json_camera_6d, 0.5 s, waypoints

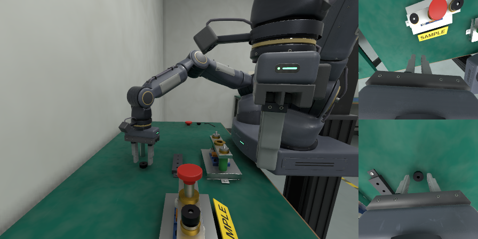R -129 144 608, -1 97 23, -96 -8 27, 46. L 114 47 225, -1 97 23, 37 -21 90, 15. Base. Camera 314, 1 -97 -23
{"right": {"position": [-0.129, 0.144, 0.608], "rotation": [-0.282, 0.221, -0.934, -0.959, -0.079, 0.271], "gripper": 0.046}, "left": {"position": [0.114, 0.047, 0.225], "rotation": [-0.927, -0.098, 0.361, 0.374, -0.212, 0.903], "gripper": 0.015}, "base": [0.000, 0.000, 0.000]}

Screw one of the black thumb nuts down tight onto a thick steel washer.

{"right": {"position": [-0.128, 0.155, 0.611], "rotation": [-0.282, 0.221, -0.934, -0.959, -0.079, 0.271], "gripper": 0.046}, "left": {"position": [0.114, 0.047, 0.225], "rotation": [-0.927, -0.097, 0.361, 0.374, -0.211, 0.903], "gripper": 0.015}, "base": [0.000, 0.000, 0.000]}
